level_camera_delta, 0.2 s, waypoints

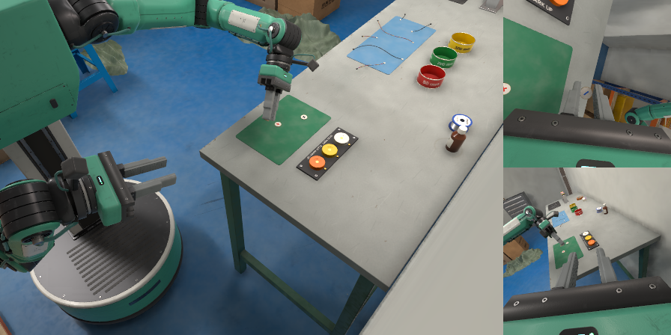R -166 496 398, 81 25 53, 51 13 -85, 30. L 27 668 720, -20 69 -69, -43 -70 -58, 19. Camera 1579, -2 78 63, 100 3 0

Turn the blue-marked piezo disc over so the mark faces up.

R520510530501499499500 L500480490487496514498
